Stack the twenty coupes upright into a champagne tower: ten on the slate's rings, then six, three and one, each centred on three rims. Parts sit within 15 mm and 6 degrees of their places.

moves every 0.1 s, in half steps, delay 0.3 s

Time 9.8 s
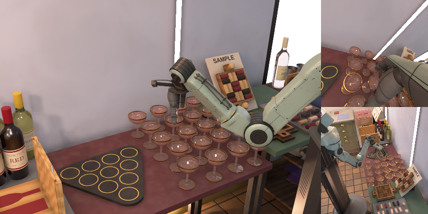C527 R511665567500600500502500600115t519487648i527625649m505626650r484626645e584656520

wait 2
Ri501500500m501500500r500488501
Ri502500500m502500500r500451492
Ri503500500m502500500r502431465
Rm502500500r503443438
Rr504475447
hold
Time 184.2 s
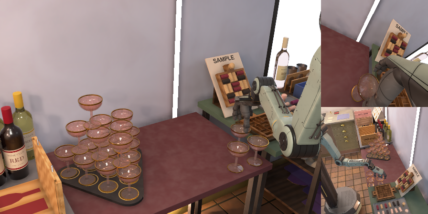C527 R587691592500600500487500599095t519499648i530613650m509613649r487548579e602641477

R500508498t500509500i500492500m500492500
R500502500t500506500m500495500
Rt500501500i500494500m500495500
Rt500504500i500498500m500499500
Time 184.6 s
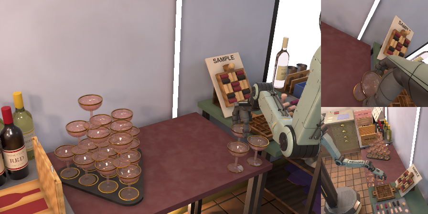C527 R587696592500600500487500599086t519504648i530608650m509609649r487548579e602641477

Rt501510500i500496500m500497500r500501498
Rt501515501i500495501m500496500r500500496
Ri500494501m500495500
R500498500t500515500i499491500m499493499r500500497
R500486500t500514499m499492499r500500497
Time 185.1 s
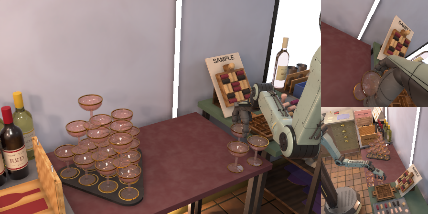C527 R587696592500600500487500599079t519507648i531605650m509605650r487549578e602641477

R496468497r500500497
R481448491r500501497
R462436482i500492500r500501497
R441432473500498500500
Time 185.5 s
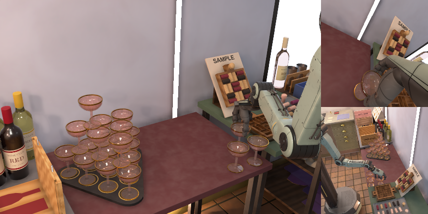C527 R587694592500600500487500599078t519508649i530605650m508605650r487548574e602641477

R428438467498496500500t501515500m500493500r500501497
R419444462
R415448459498498502500
R413450459500496502500r500502499
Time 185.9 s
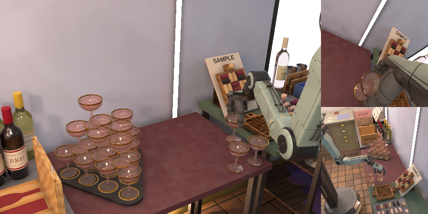C527 R578680587500600501486499599078t519508648i531605650m508605650r487549570e600642475

R411452459500496500500
R411454459
R411456461498498502500
R409458459498496502500
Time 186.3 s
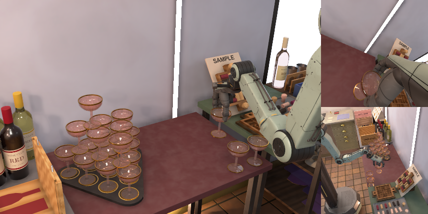C527 R559669579500600501484499599078t519508649i531605650m508605650r487551568e596642473

R409458459
R411458459500496500500
R411458459
R411458459
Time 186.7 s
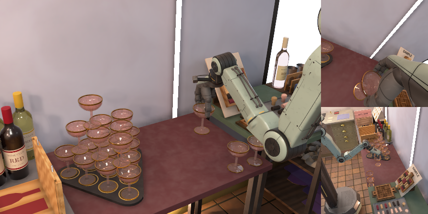C527 R539659569500600500482500598078t519508649i531605650m508605650r487552568e590641474

R411458459498496502500
R411460459
R411458459
R409458459500496500500
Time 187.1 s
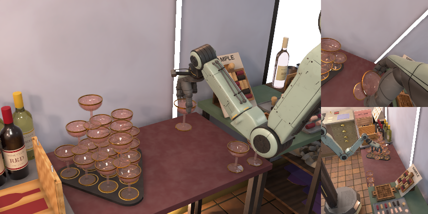C527 R519650560500600500481500598078t519508649i531605650m508605650r487552568e580638476

R409458459
R411460459
R409460459500496502500
R409462457
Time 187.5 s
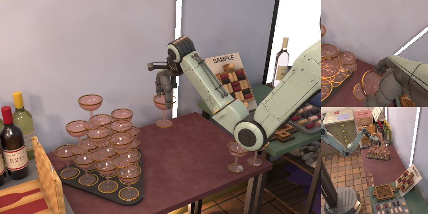C527 R499641550500600500478500598078t519508649i531605650m508605650r487552568e567634479

R409466457
R407472456500496500500
R409478459
R419492462
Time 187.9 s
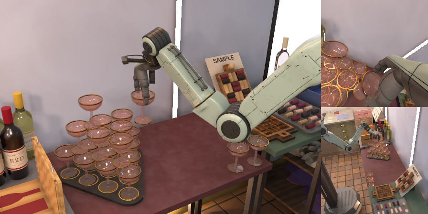C527 R479633541500600500477500597078t519508649i531605650m508605650r487552568e553627479

R434506468500498502500
R460516480
R483522491500498502500
R496516499t502515500i498492500m501493499
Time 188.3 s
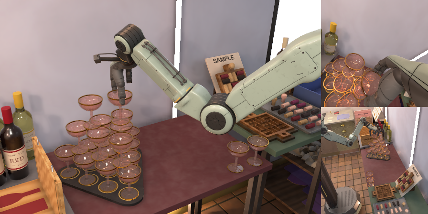C527 R460630532501600500475500597078t519508649i531605650m508605650r487552568e540618476

hold
hold
hold
R500510500
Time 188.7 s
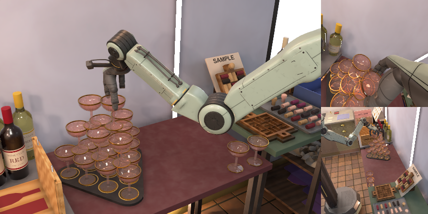C527 R455633530500600500474500597078t519508649i530605650m509605650r487552568e538617475

R498522502
R496524501
R496516501
R498510502
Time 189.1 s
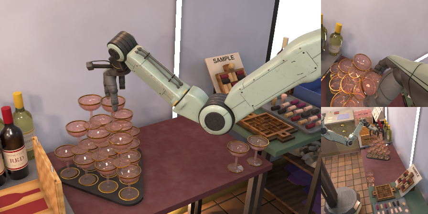C527 R455635530500600500474500597078t520508649i530605650m509604650r487552568e539617475

R500506500t500511500i500494500m500495499
R500502500t500504500i500498500m500498500
Rt500499500i500501500m500501500
hold
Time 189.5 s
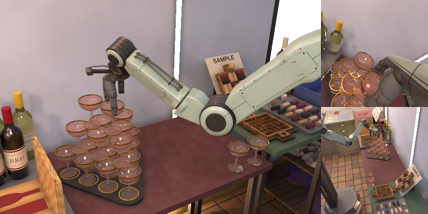C527 R455639530500600500474500597078t520508649i530605650m509604650r487552568e539618474

Ri500501500m500501500
Rt500499500m500501500
Rt500498500i499503500m500503500
Rt500498500
Ri500501500r500499502
Rr500497507
R500496500i501500500r500497508
R502484500r500498508
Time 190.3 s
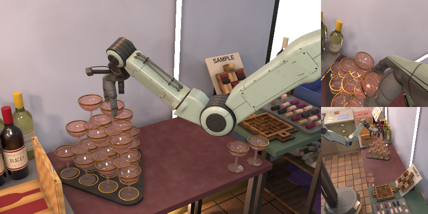C527 R455639530500600500474500597085t520504649i530608650m509608650r487552568e540618474

R506472503t500499500i500502500m500501500
R531476513t500496500i500505500m500504500r500500503
R561492523500498500500t500496500
R582512532r500500501
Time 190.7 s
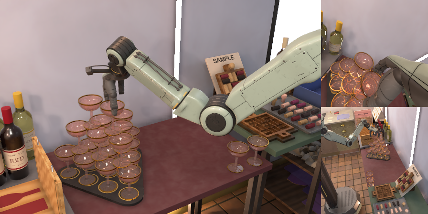C527 R455638530500600500474500597086t520504649i530608650m509609650r487549576e539618474

R592528536
R594536536498498498500
R592540534
R590542533
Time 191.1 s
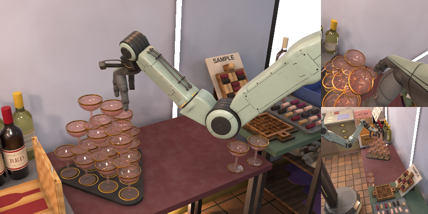C527 R466636535499600500473500596094t520500649i531613650m509612650r487548579e546623476

R590544533500500500500
R593544530500498500500
R595544528
R594544524
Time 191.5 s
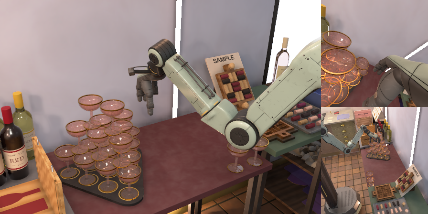C527 R487644543500600500472500596095t520499649i531613650m509613650r487548579e562632476

R592542521
R594544518500498498500
R597544516
R597542514
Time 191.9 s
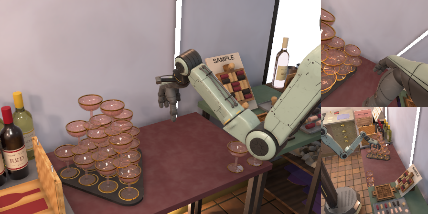C527 R508654549499600499471500596095t520499649i531613650m509613650r487548579e578639472

R596544510500498500500
R596544506
R596544504
R597542502
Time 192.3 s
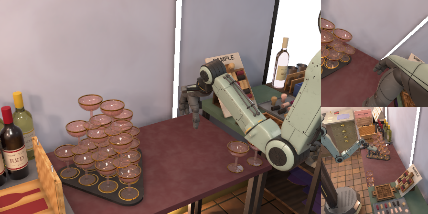C527 R529664553500600499470501595095t520499649i531613650m509613650r487548579e591643465

R597544500502498498500
R595546500
R593546501
R581544502
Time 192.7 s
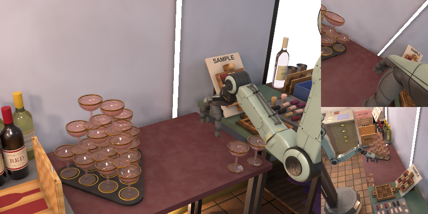C527 R551673554499600499469501595095t520499649i531613650m509613650r487548579e601645455

R564540501500498500500
R544532500
R526524500500500498500
R510512499
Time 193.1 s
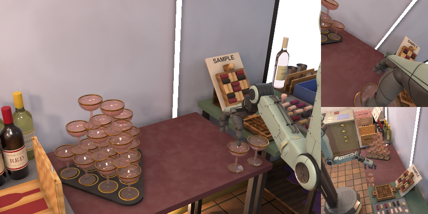C527 R571683554499600500468500595095t520499649i531613650m509613650r487548579e605645446

hold
hold
R500516500
R500530500t500501500i500499500
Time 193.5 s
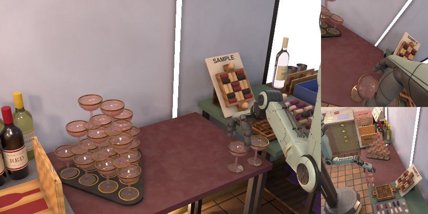C527 R578689554500600500467500594095t520499649i531613650m509613650r487548579e605645443

R500532500i500498500m499499500
R500528500t500502500m499498500
R500518500t500505500i500495500m500495500
R500508500t500508500i500492500m500492500
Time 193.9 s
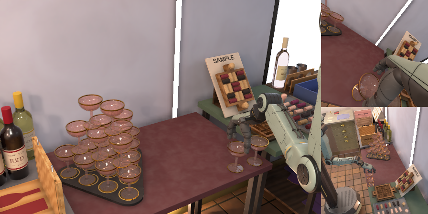C527 R577692554500600500467500594094t520500649i531613650m509613650r487548579e605645443

R500502500t500505500i500494500m500495500
Rt500505500i500494500m500495500
Rt500501500i500499500m500499500
Rt500505500i500497500m500498500
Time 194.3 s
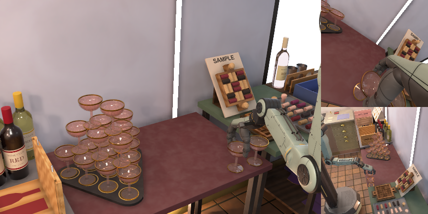C527 R577696554500600500467500594084t520505649i530607650m508607650r487548579e605645443

Rt500511500i500495500m500496499r500500497
Rt500514500i500493500m500494499r500500496
R500496500
R500482500t501515500i499492500m500493500r500500497
R496466501r500500497
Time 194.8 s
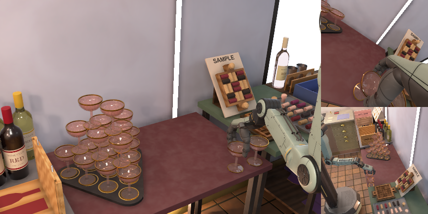C527 R577696554500600500467500594079t520507648i531605650m508604650r487548578e605645443

R478448501500496500500r500500497
R458434500500492500500r500501497
R437430501500492500500
R421430503498492500500r500501497
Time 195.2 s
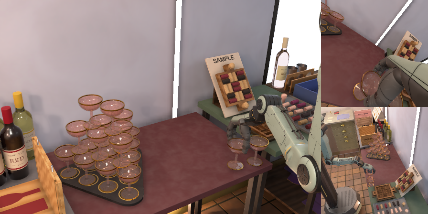C527 R576691554500600500467500594078t520508649i531605650m508604650r487548573e605645443

R411436501498492500500
R407440501500490500500r500501497
R405442500500490502500
R405444502500492502500
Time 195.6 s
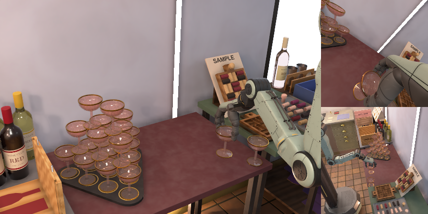C527 R562676555500600500461500592078t520508649i531605650m508604650r487550570e604645450

R403448502500492502500r500501499
R403450502500490500500
R403450502500490500500
R403450500498490502500
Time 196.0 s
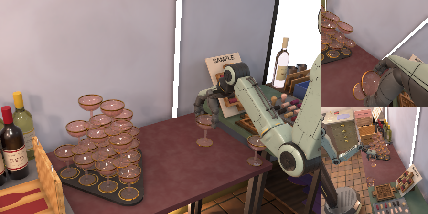C527 R540664555501600500455500589078t520508649i531605650m508604650r487551568e598644461

R403450500498490502500
R403450502500492502500
R401450502502492502500
R401452500500490502500
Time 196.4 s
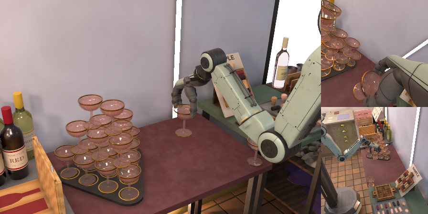C527 R518653555501600499448501586078t520508649i531605650m508604650r487551567e586641473

R403452500500490500500
R401452502500492500500
R401454502500492502500
R399458499502490502500
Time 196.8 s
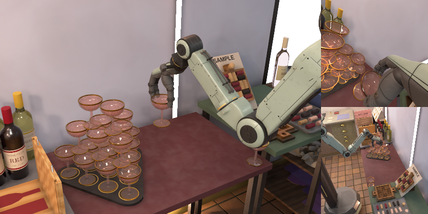C527 R496642555501600499442501582078t520508649i531605650m508604650r487551567e571634483

R399462499502490502500
R399468501502492502500
R407484501502492502500
R423500501500492502500
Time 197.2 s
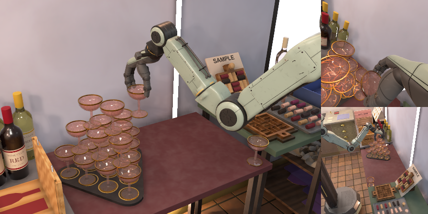C527 R474633555501600500437501578078t520508649i531605650m508604650r487551567e555623489

R453516501500494502500
R480522501502496502500
R496516501
hold
